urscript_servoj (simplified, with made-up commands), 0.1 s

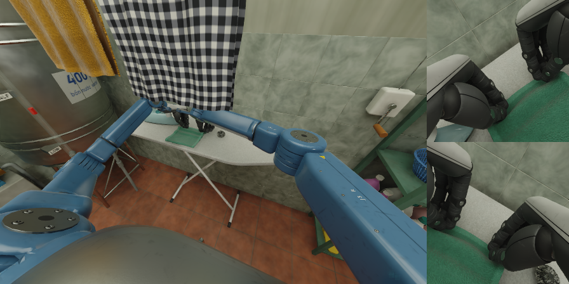R joints 81 -17 -91 55 -139 64 -98, 818 393 903, 9 18 -98, 99 6 11, 0, tips 21 61 176, 30 75 179, 5 74 177, -17 70 173, -39 73 155. L joints 35 54 -18 85 71 -65 -4, 815 515 903, 6 -20 -98, -97 22 -10, 0, tips 21 -61 176, 30 -75 179, 5 -73 178, -18 -70 173, -39 -73 155. Torso joints 338. Camera 136 37 1460, 70 28 -66, 37 -93 0
right: servoj([1.4077, -0.2976, -1.5874, 0.9513, -2.4203, 1.1251, -1.7120])
right: rq_move(255)
right: set_thumb([0.021, 0.061, 0.176])
right: set_index([0.030, 0.075, 0.179])
right: set_middle([0.005, 0.074, 0.177])
right: set_ring([-0.017, 0.070, 0.173])
right: set_little([-0.039, 0.073, 0.155])
left: servoj([0.6092, 0.9357, -0.3059, 1.4812, 1.2388, -1.1429, -0.0770])
left: rq_move(255)
left: set_thumb([0.021, -0.061, 0.176])
left: set_index([0.030, -0.075, 0.179])
left: set_middle([0.005, -0.073, 0.178])
left: set_ring([-0.018, -0.070, 0.173])
left: set_little([-0.039, -0.073, 0.155])
set_torso([0.338])

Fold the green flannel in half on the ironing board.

right: servoj([1.4100, -0.3294, -1.5413, 0.8506, -2.3118, 1.1263, -1.8211])
right: set_thumb([0.022, 0.060, 0.176])
right: set_index([0.030, 0.073, 0.178])
right: set_middle([0.005, 0.074, 0.178])
right: set_ring([-0.017, 0.074, 0.173])
right: set_little([-0.039, 0.077, 0.155])
left: servoj([0.7003, 0.9143, -0.3679, 1.4252, 1.2083, -1.2487, -0.0503])
left: set_thumb([0.022, -0.061, 0.176])
left: set_index([0.029, -0.073, 0.178])
left: set_middle([0.005, -0.074, 0.178])
left: set_ring([-0.018, -0.072, 0.173])
left: set_little([-0.040, -0.075, 0.155])
